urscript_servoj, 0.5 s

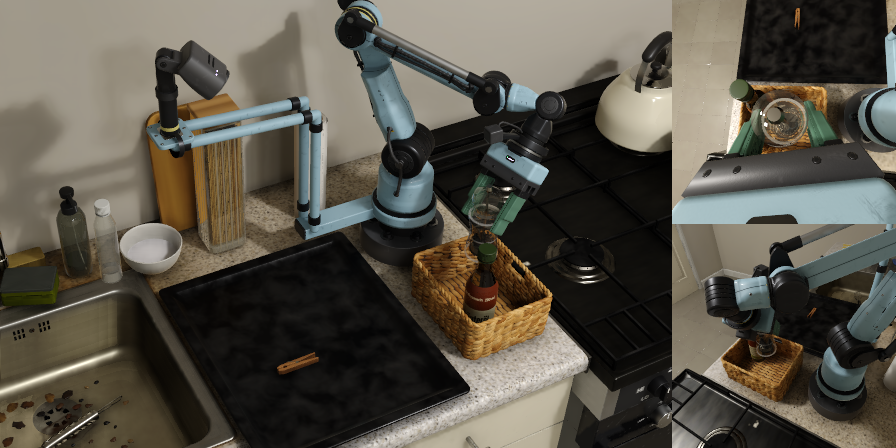R joints -40 -24 106 -35 107 -67, 209 24 199, 13 -60 -79, -98 -21 0, 55. Camera 1357 -904 1383, -67 38 -64, 47 88 2
servoj([-0.7035, -0.4261, 1.8566, -0.6057, 1.8613, -1.1723])
rq_move(105)

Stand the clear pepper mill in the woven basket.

servoj([-0.6438, -0.1203, 2.0082, -0.5970, 1.8811, -1.1476])
rq_move(132)
